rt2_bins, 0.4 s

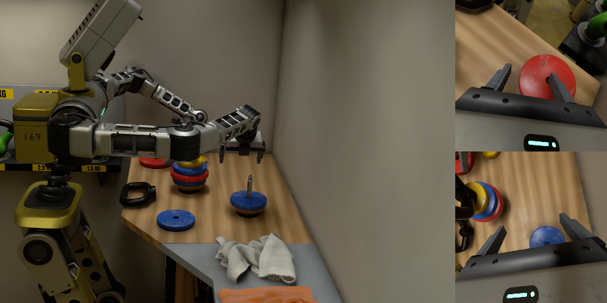R 535 85 162, 0 55 -84, 100 2 1, 110. L 277 407 36, -65 -37 -67, -49 87 0, 78. Base. Camera 330 -1621 813, 9 94 -34, 100 -7 6

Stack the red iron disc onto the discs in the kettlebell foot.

0 128 128 128 128 128 128 0 128 128 118 128 128 128 75 128 128 128
